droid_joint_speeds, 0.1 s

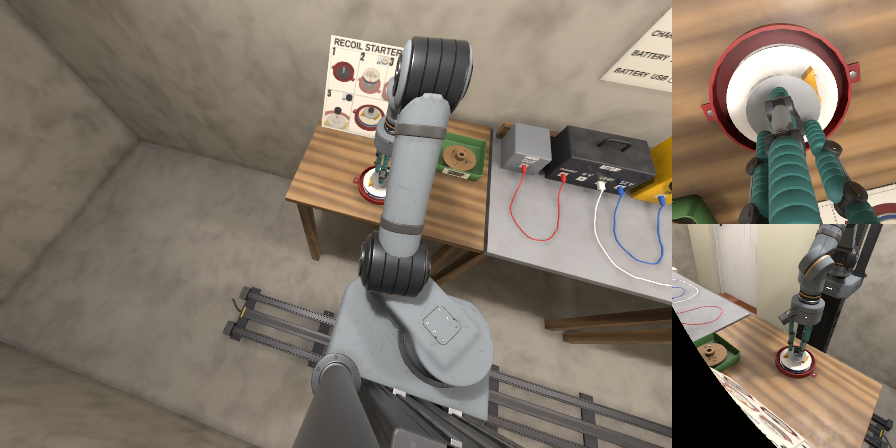R joints -55 46 39 101 -12 47 149, 530 186 879, 0 0 -100, -47 88 0, 37. Torso joints 750. Base. Camera -2 187 1562, 41 12 -90, 29 -96 0

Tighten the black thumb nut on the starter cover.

[0.23, -0.31, -0.07, 0.16, 0.03, -0.12, -1.84, 0.71, 0.000, 0.000, 0.000, 0.00]
